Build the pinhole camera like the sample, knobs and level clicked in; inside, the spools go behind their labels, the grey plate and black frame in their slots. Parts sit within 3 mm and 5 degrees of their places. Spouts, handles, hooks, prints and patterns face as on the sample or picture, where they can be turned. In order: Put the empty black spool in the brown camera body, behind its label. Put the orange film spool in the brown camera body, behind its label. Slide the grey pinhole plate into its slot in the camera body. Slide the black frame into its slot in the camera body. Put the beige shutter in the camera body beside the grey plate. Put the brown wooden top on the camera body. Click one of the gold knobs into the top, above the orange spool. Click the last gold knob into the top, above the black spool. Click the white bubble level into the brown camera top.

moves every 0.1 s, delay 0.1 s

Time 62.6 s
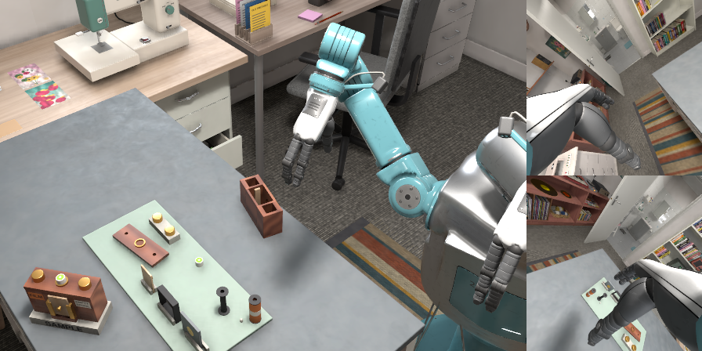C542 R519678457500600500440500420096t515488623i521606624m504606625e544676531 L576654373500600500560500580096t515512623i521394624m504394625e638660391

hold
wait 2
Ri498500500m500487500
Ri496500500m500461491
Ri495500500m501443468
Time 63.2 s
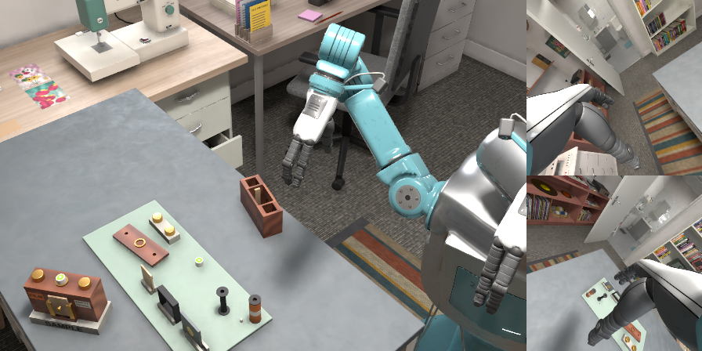C542 R519678457500600500440500420096t515488623i520606624m504600625e544676531 L576654373500600500560500580096t515512623i521394624m504394625e638660390

Ri496500500m502452453
Rm502475458
Rm501493477
hold
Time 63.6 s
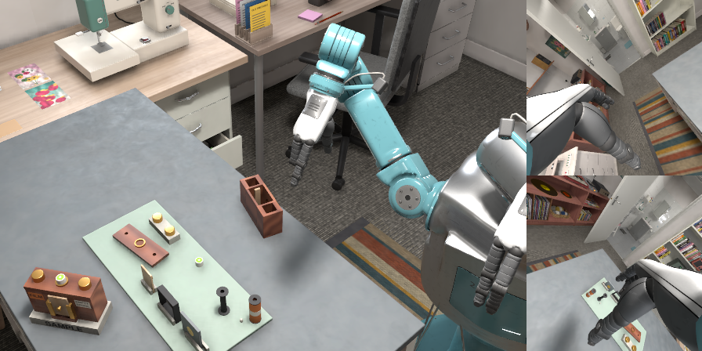C542 R519678457500600500440500420072t515488623i516605624m506544578e544676531 L576654373500600500560500580096t515512623i521394624m504394625e638660390

hold
R496506498t500504501i500491501
R491513496t500510501i500485501
R483523492t500511501i500484497
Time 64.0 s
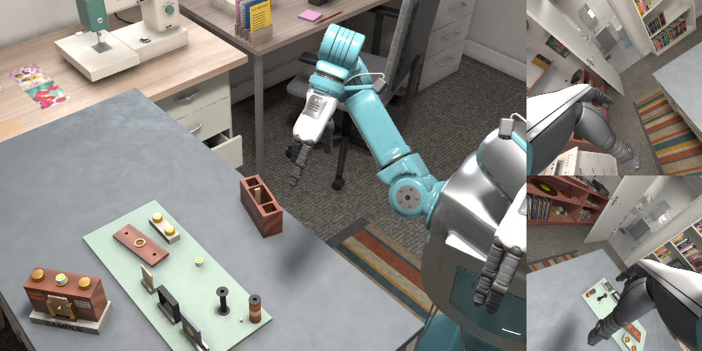C542 R518679456500600500440500420067t515490624i516600625m506543575e543677531 L576654373500600500560500580096t515512623i521394624m504394625e638660390

R477531489t500512500i500487490
R474537487t500511495i500487483
R472539486t500512488i501489486
R472540486t500512483i501490492
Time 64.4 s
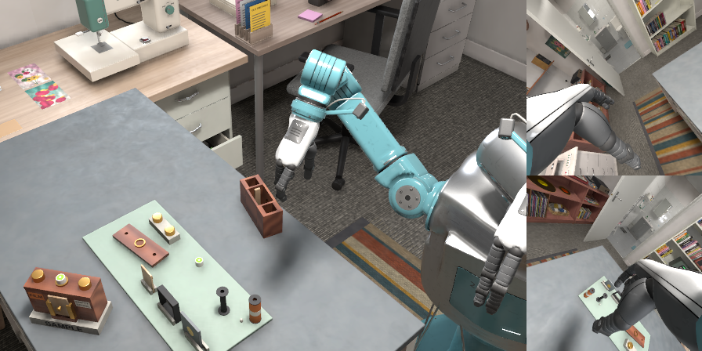C542 R509693451500600500440500420041t516505622i516580612m506543575e535685530 L576654373500600500560500580096t515512623i521394624m504394625e638660390

R472540486t500510486i500497498
R472539486t501511492i500496500
R472539486t500505499i501495498m500500499
R472539486t500500499i500498500
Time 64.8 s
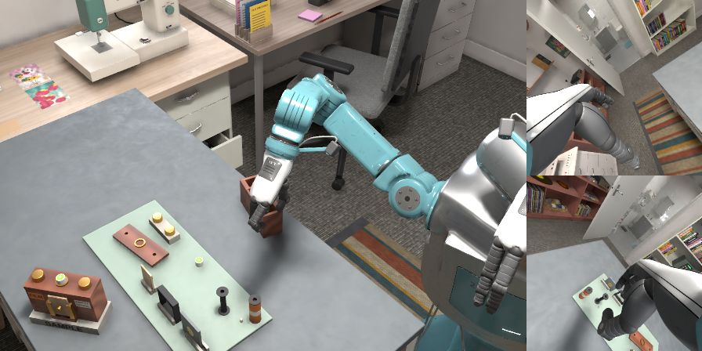C542 R497709445500600500440500420024t516519607i516573608m506543575e527693528 L576654373500600500560500580096t515512623i521394624m504394625e638660390

R472539486t500502499
R471539486t501507497i501493498m500500499
R472540486t500501500i500501500m500500501
R473539487t500502500i500498499m500500501
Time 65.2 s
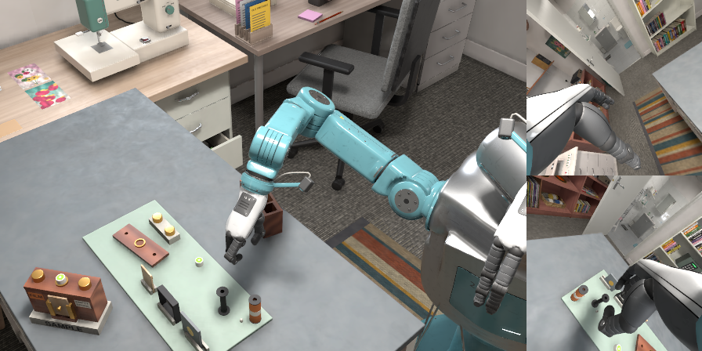C542 R485726439500600500440500420018t516523606i517568607m506544573e522698524 L576654373500600500560500580096t515512623i521394624m504394625e638660390

R476536488t500498501i499504501m500500501
R483528492
R490518495
R495508498
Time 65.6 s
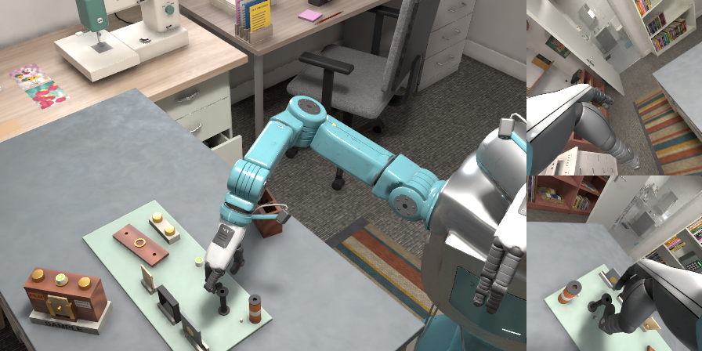C542 R476740435500600500440500420020t516522606i517571607m506543574e518700520 L576654373500600500560500580096t515512623i521394624m504394625e638660390

hold
R500500500
hold
hold
R500504499
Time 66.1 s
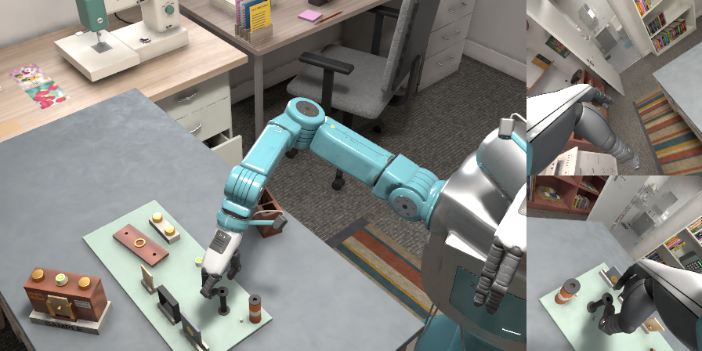C542 R475741435500600500440500420020t516522606i517571607m506543574e518701520 L576654373500600500560500580096t515512623i521394624m504394625e638660390

R499508498
R499510499
R500510499
R500506500
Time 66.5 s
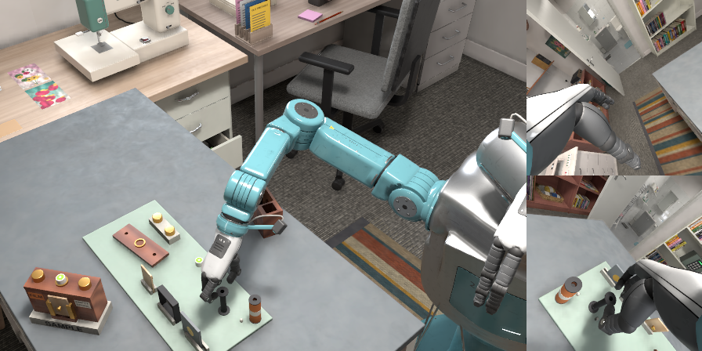C542 R475745434500600500440500420020t516522606i517571607m506543574e518702520 L576654373500600500560500580096t515512623i521394624m504394625e638660390

hold
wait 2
R500501500t501505500i501495500
hold
R500501500
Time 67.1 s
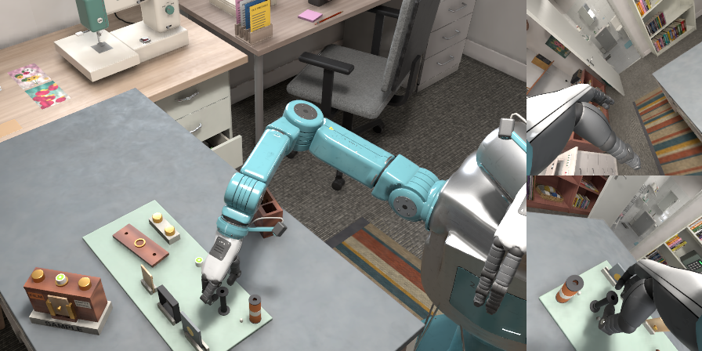C542 R475746434500600500440500420018t517524606i517569607m506543574e518702520 L576654373500600500560500580096t515512623i521394624m504394625e638660390

Ri500495500
Rt500502500
Ri500496500
Rt500503500i500495500
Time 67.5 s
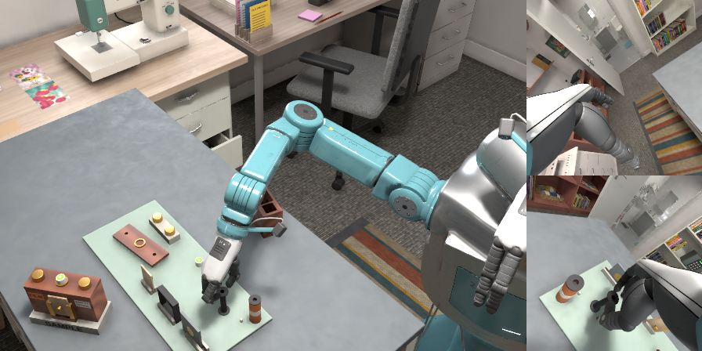C542 R475746434500600500440500420011t517528606i518564607m506543574e518703520 L576654373500600500560500580096t515512623i521394624m504394625e638660390

Rt500503500
Rt500500499i500499500
Rt500502498i500498498m500500498
Rt501503498i501497498m500500497
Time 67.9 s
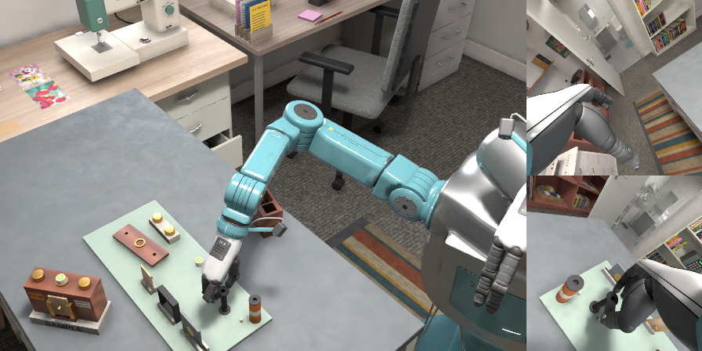C542 R475746434500600500440500420010t517528607i518563608m506543574e518703520 L576654373500600500560500580096t515512623i521394624m504394625e638660390

Rt501504499i501496498m500500497
Ri501495498m500500497
R500496500m500500497
R500488500t499503498m500500497
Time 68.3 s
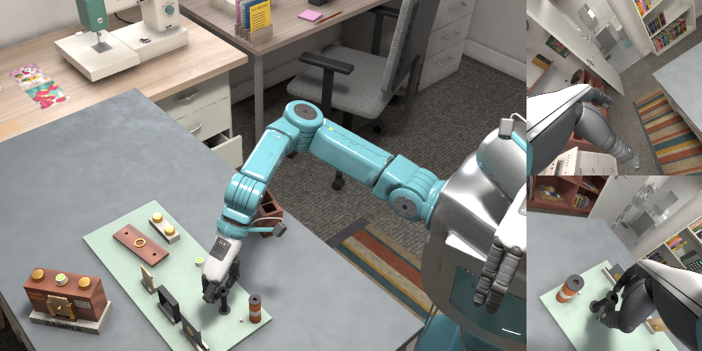C542 R475746434500600500440500420010t518529607i518563608m506543571e518702520 L576654373500600500560500580096t515512623i521394624m504394625e638660390

R501479508m500500497
R503474522e507508514
R506477531m500500497e513505521
R507485534e521492524
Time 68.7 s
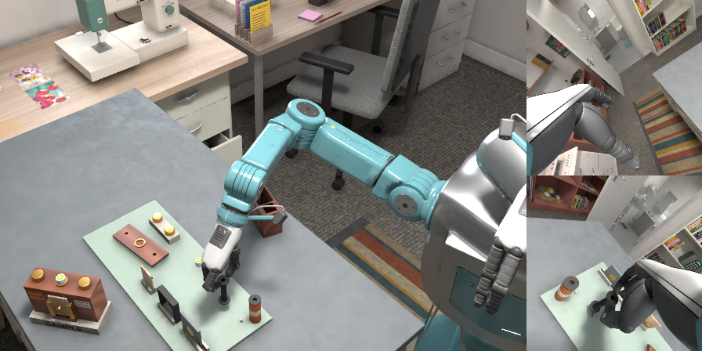C542 R476737440500600500440500420009t518529607i518563608m506544567e521703525 L576654373500600500560500580096t515512623i521394624m504394625e638660390

R507490535e526484524
R507493539m500501498e530485525
R508493546500500499500e535487527
R509492552
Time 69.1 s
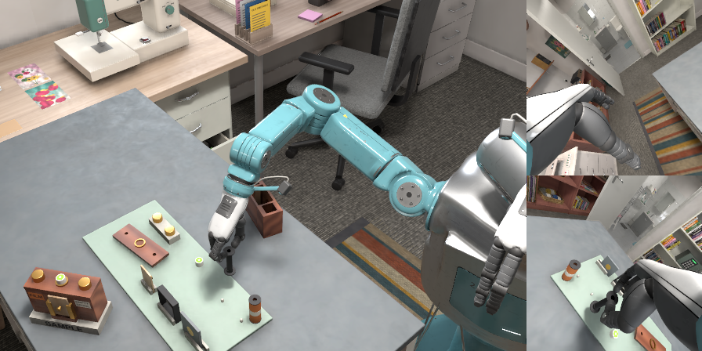C542 R478733456500600500440499420010t518529607i518563608m506544565e533697536 L576654373500600500560500580096t515512623i521394624m504394625e638660391

R510491553
R510491553
R509491553
R509491553
